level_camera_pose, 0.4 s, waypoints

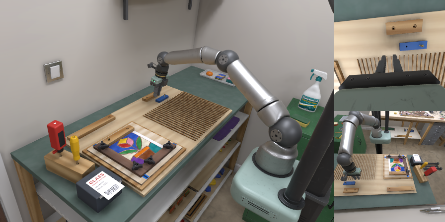R -3 664 1301, -12 99 9, 58 0 81, 19. Base. Camera 762, 4 51 86, 100 -8 0
R499666575488599509558500581019 B500500500

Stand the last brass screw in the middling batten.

R511667598487599509558500581019
